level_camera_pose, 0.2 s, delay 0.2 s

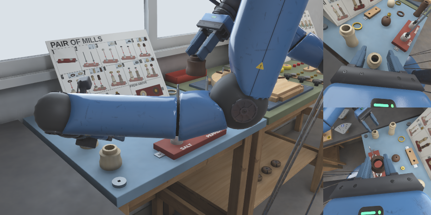R 97 176 843, -59 70 -41, -57 0 82, 37. L -131 340 670, 25 57 78, 95 0 -31, 60. Base. Camera 422, 0 38 93, 100 0 0
R524544461441570459443500582037 L467585418525557578595500469060 B500500500

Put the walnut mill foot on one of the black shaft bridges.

R532544461440570462447500585027
